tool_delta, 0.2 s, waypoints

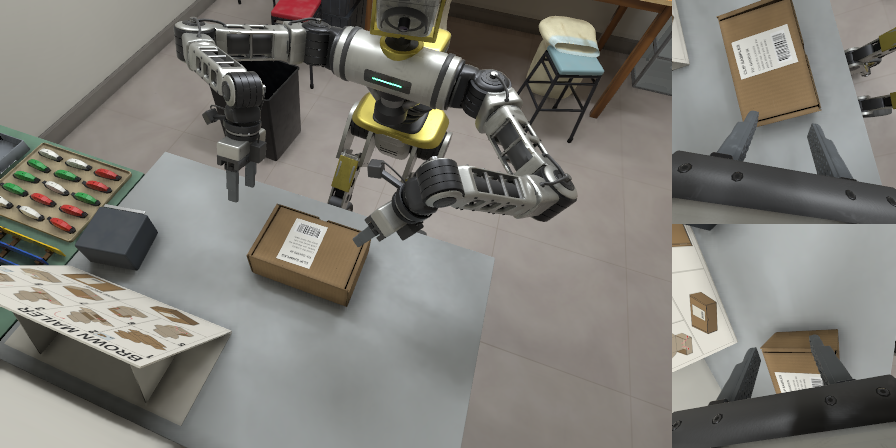R -185 660 536, -12 93 -35, 32 37 87, 60. L 84 648 421, -40 90 15, 72 21 66, 60. Base. Camera 1630, 2 83 56, 100 -2 0

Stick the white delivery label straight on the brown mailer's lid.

R507496499497500500500 L494502496500500500500 B500500500
